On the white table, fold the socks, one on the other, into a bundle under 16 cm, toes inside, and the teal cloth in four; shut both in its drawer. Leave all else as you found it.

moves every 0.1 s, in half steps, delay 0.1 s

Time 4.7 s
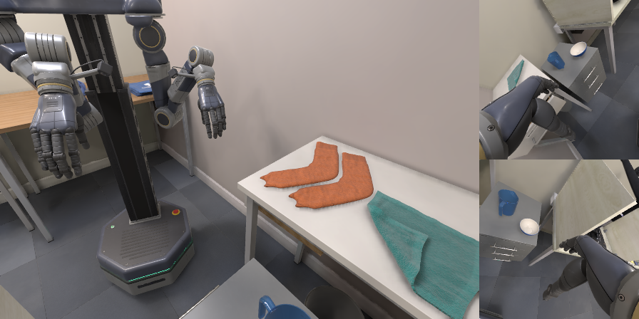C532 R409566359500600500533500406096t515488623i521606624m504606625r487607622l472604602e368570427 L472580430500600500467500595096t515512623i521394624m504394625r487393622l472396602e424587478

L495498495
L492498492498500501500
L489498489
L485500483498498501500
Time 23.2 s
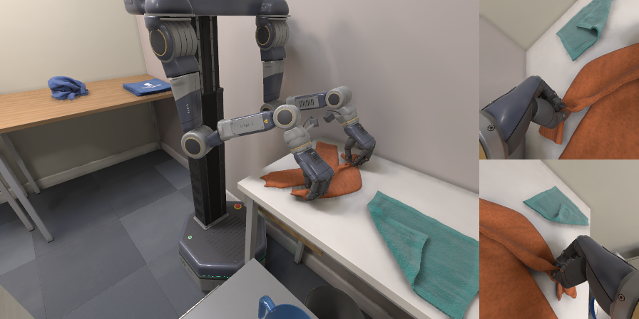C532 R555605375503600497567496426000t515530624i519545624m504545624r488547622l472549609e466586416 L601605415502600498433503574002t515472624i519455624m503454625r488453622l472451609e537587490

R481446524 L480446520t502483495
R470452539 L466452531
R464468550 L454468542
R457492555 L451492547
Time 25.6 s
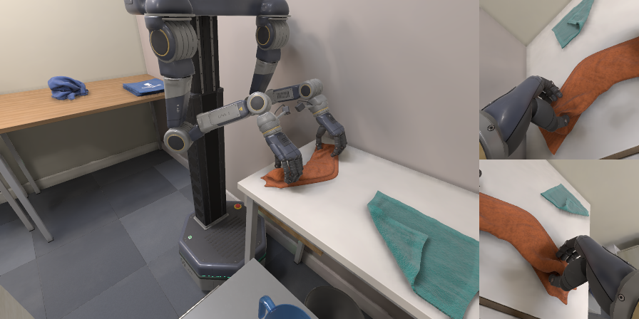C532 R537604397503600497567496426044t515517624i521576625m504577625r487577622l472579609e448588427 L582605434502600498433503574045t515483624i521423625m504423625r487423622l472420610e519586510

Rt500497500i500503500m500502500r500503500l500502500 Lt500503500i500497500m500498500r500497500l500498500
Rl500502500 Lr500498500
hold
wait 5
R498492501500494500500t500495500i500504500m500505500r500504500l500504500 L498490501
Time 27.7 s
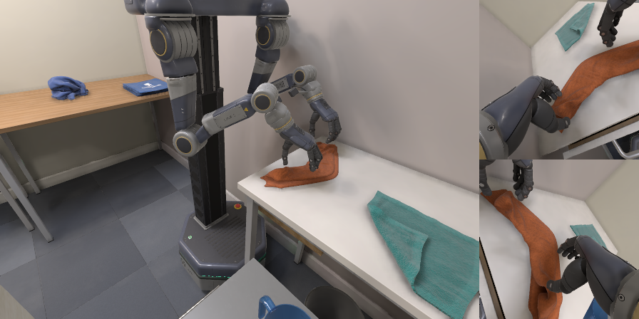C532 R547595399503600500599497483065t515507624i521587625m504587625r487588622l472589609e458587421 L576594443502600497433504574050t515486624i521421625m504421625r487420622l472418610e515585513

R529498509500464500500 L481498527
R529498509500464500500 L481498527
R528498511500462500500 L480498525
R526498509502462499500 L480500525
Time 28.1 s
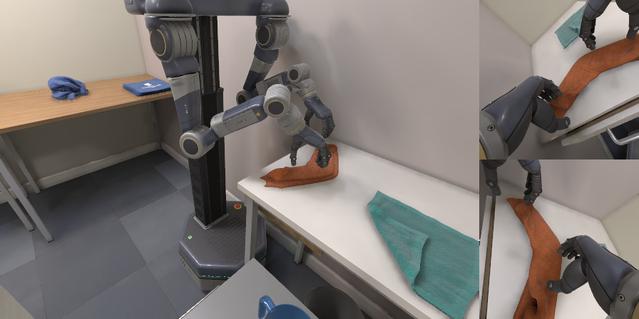C532 R555595402503600501599497516065t515507624i521587625m504587625r487588622l472589609e468585414 L571594449502600498433503574050t515486624i521421625m504421625r487420622l472418610e508580521

R528498508502464499500 L480500525
R525502508500464500500 L478500527501500502500
R522506507499464498500 L477502528503500503500
R515518505500468497500 L475504529508500506500
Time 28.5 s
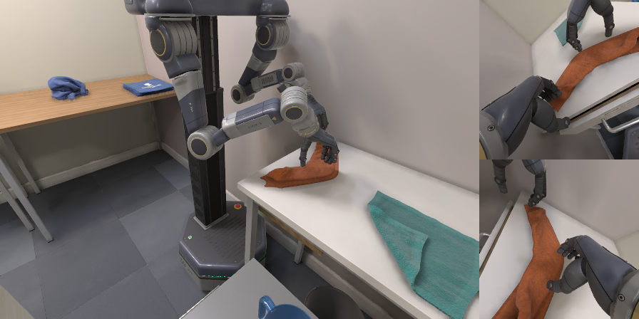C532 R560595403502600502591497540065t515507624i521587625m504587625r487588622l472589609e473583409 L568594454502600498433503574050t515486624i521421625m504421625r487420622l472418610e502576526

R508528503502472499500 L474508531511500509500
R501526502500478500500 L477510525511500509500
R498518501500486500500 L483508517507500508500
R498510501500494500500 L491502508504500505500
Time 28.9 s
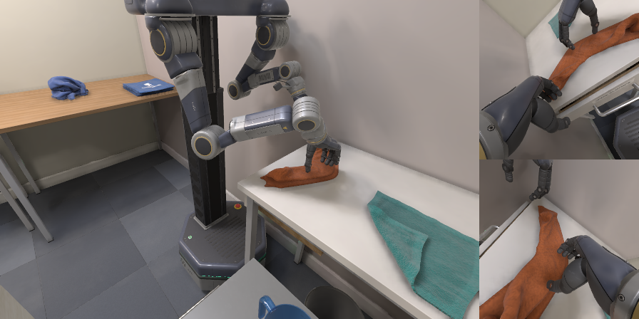C532 R563600404503600502580496560065t515507624i521587625m504587625r487588622l472589609e476581406 L562596460495600505433493574050t515486624i521421625m504421625r487420622l472418610e499573530

L497500503
L498500501
hold
hold
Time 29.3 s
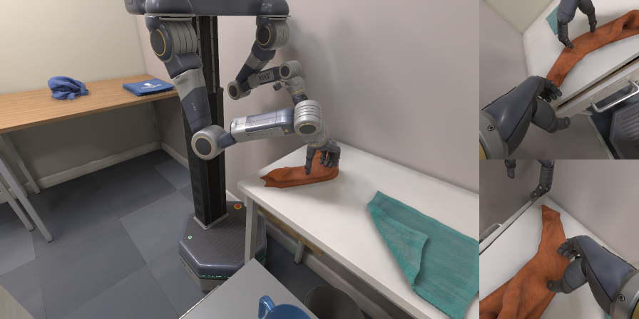C532 R563601404503600502579497562065t515507624i521587625m504587625r487588622l472589609e476581406 L561596461494600506433492574050t515486624i521421625m504421625r487420622l472418610e499573529

hold
R497504503
R492514507
R491520508
R494518502
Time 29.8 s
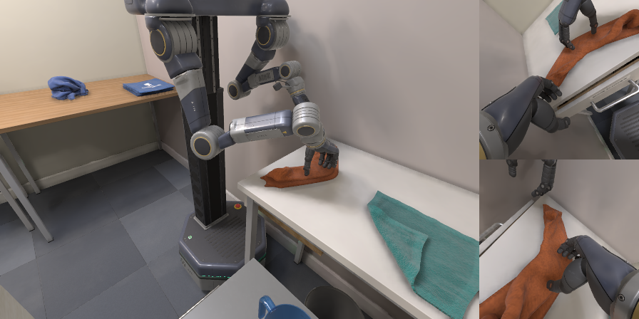C532 R562604405503600502579497561065t515507624i521587625m504587625r487588622l472589609e475582407 L561596461494600506433492574050t515486624i521421625m504421625r487420622l472418610e499573529

R497516500
R498512501
R498512501
R497510500
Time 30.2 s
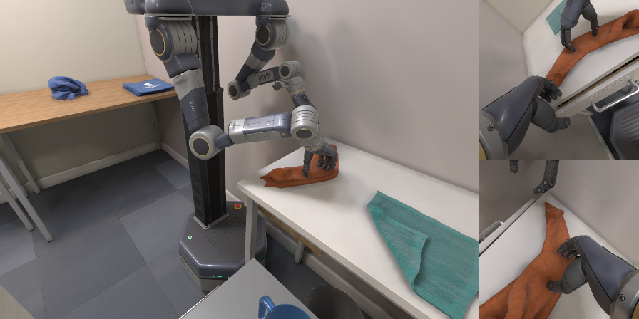C532 R562605405503600502579497561066t515506624i521587625m504587625r487588622l472589609e475582408 L561596461494600506433492574050t515486624i521421625m504421625r487420622l472418610e499573529

hold
R497508500
Rt500506500i500494500m500495500r500496500l500497500
R497506500
Rt500506500i500494500m500495500r500496500l500497500
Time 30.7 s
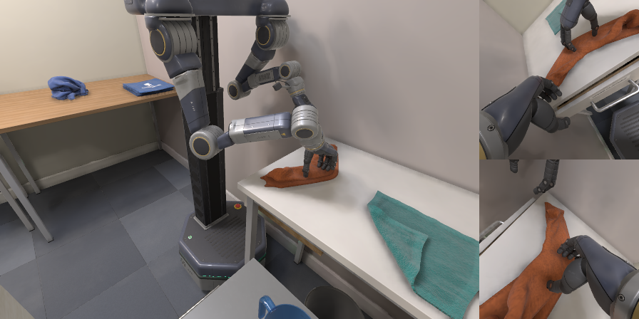C532 R562605405502600502579497561061t515507624i521583625m504584625r487585622l472586610e475582408 L561596461494600506433492574050t515486624i521421625m504421625r487420622l472418610e499573529

Rt500506500i500494500m500495500r500495500l500497500
Rm500495500r500495500l500496500
Rt500501500i500495500m500495500r500495500
Ri500495500m500495500r500495500l500497500
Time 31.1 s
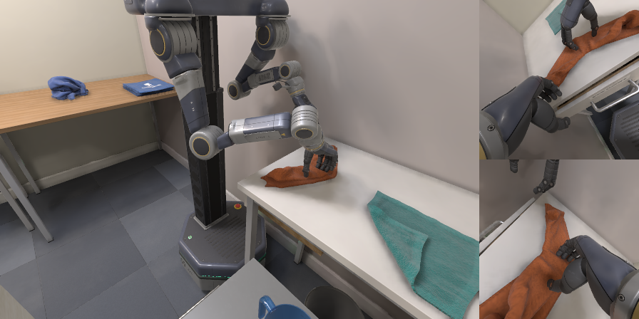C532 R562605405502600502579497561054t515509624i521577625m504578625r487579622l472582610e475582408 L561596461494600506433492574050t515486624i521421625m504421625r487420622l472418610e499573529

R497508503m500495500r500494500l500497500
Ri500496500m500495500r500494500l500497500
Ri500496500m500495500r500494500l500497500
Ri500496500m500495500r500494500l500497500
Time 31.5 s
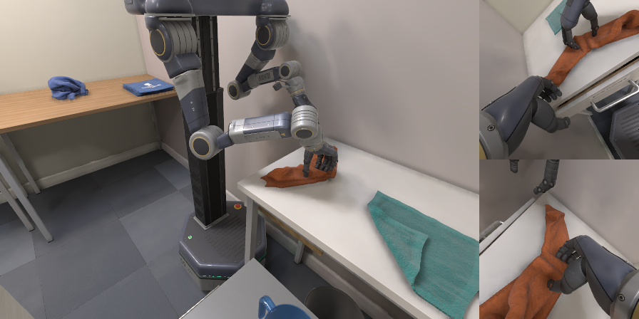C532 R562605405503600502579497561049t514508624i521572625m504572625r487572622l472578610e474582408 L561596461494600506433492574050t515486624i521421625m504421625r487420622l472418610e499573529

Ri500496500m500495500r500494500l500497500
Ri500496500m500495500r500494499l500496500
Ri500496500m500495500r500494499l500496500
Ri500496500m500495500r500494500l500496500
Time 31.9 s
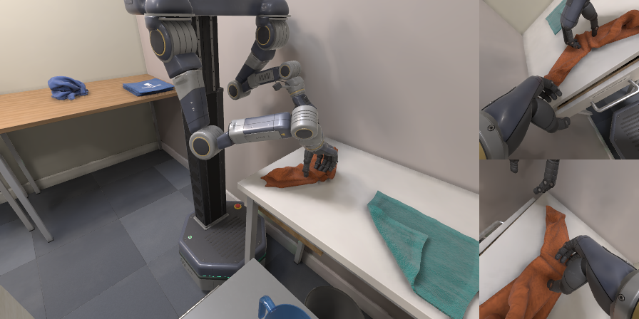C532 R562605405503600502579497561044t514508624i521567625m504567625r487564621l472573610e474582408 L561596461494600506433492574050t515486624i521421625m504421625r487420622l472418610e499573529

Ri500496500m500495500l500495500
Ri500496500m500495500r500495500l500495500
Ri500496500m500495500r500494500l501494500
Ri500496500m500495500r500494500l501494500
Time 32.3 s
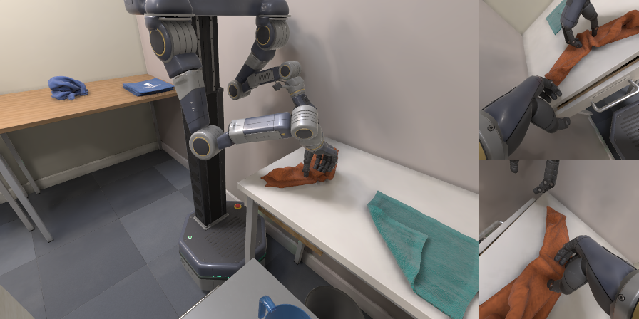C532 R562605405503600502579497561039t515508624i521563625m504562625r487559622l472568610e474582408 L561596461494600506433492574050t515486624i521421625m504421625r487420622l472418610e499573529

Ri500496500m500495500r500495500l500494500
Ri500496500m500495500r500494500l500494500
Ri500496500m500495500r500494500l500494500
Ri500496500m500495500r500494500l500494500
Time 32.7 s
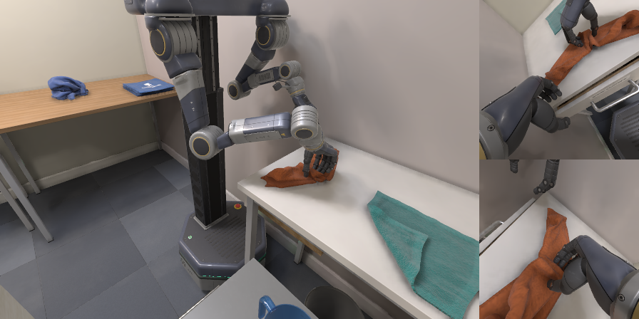C532 R562605405503600502579497562033t515508624i521557625m504555625r487551622l472559610e474582408 L561596461494600506433492574050t515486624i521421625m504421625r487420622l472418610e499573529

Ri500496500m500495500l500494500
Ri500496500m500495500l500494499
Ri500496500m500495500l500494499
Ri500496500m500496500
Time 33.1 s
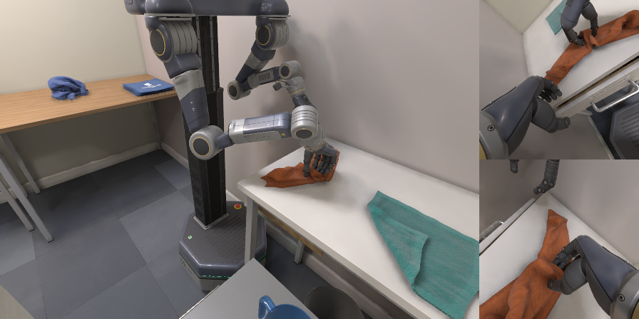C532 R562605405503600502579497562027t515508624i521552625m504549625r487547622l472552609e474582408 L561596461494600506433492574050t515486624i521421625m504421625r487420622l472418610e499573529

Ri501496500
Rt500511500i501498500l501499500
Rt501519499i500497499m500498499
Rt501526497i499494497m501496498
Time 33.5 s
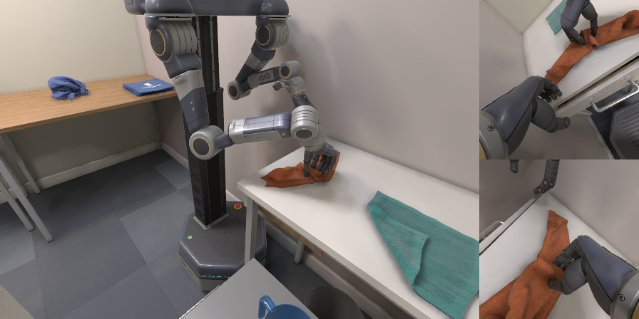C532 R562605405503600502579497561017t514514624i521547625m504546625r487547622l473549609e474582408 L561596461494600506433492574050t515486624i521421625m504421625r487420622l472418610e499573529

R498510501t502526496i499491496m501495498
R498508501
hold
Rt502518496
hold
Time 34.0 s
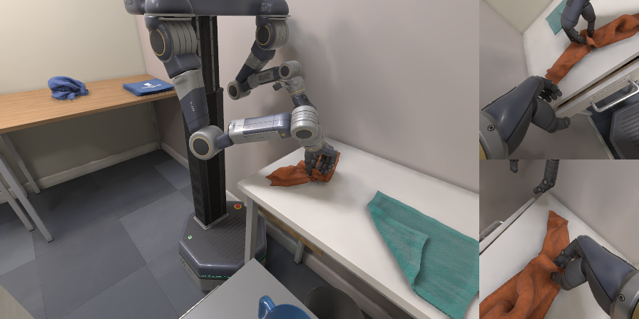C532 R562605405503600502579497561005t515525624i522545624m505546625r487547622l473549609e474582408 L561596461494600506433492574050t515486624i521421625m504421625r487420622l472418610e499573529

hold
R498490501i498492497
R498478504
R498456504t502518495
R500432506499500498500
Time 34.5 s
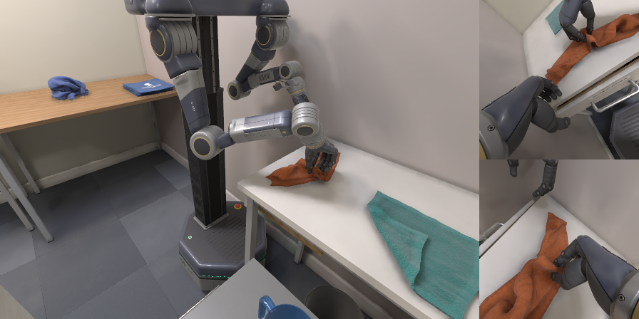C532 R562600405503600502579497561005t514525624i522544623m505547626r487547622l473549609e476581407 L561596461494600506433491574050t515486624i521421625m504421625r487420622l472418610e499573529

R501416510495498497500
R504410517489496493500
R508406525485496489500
R510402531481496487500
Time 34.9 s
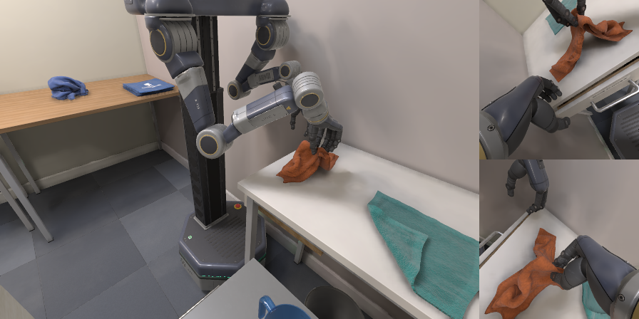C532 R563581408508600495577497563005t514525624i522544623m505547626r487547622l473549609e483578403 L561596461494600506433492574050t515486624i521421625m504421625r487420622l472418610e499573529

R512402532481494487500
R511404535481494487500
R513410536481496487500
R513420534484496487500
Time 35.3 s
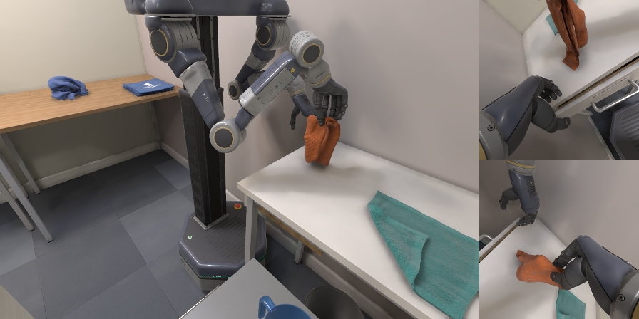C532 R567560415518596480575499566005t514525624i522544623m505547626r487547622l473549609e494570400 L561596461494600506433492574050t515486624i521421625m504421625r487420622l472418610e499573529

R511442528489498491500
R507464520493500495500
R502482511
hold
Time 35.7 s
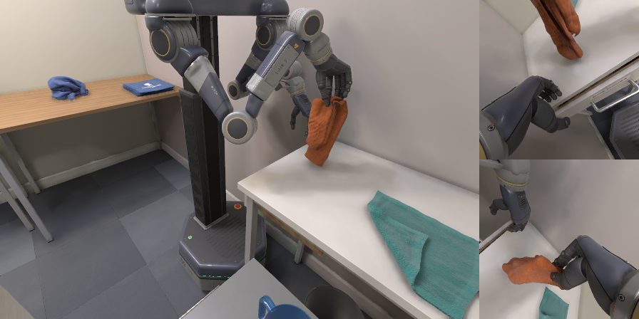C532 R569551419523594475574500567005t514525624i522544623m505547626r487547622l473549609e500564400 L561596461494600506433492574050t515486624i521421625m504421625r487420622l472418610e499573529

R497498500
hold
hold
hold
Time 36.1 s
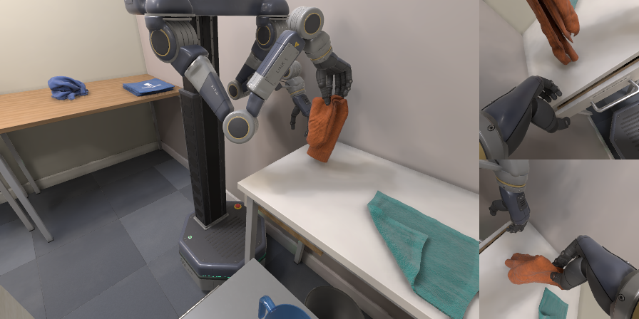C532 R569550419523594475574500567005t514525624i522544623m505547626r487547622l473549609e500564400 L561596461494600506433492574050t515486624i521421625m504421625r487420622l472418610e499573529

R497500500
hold
R496500501
R496500501
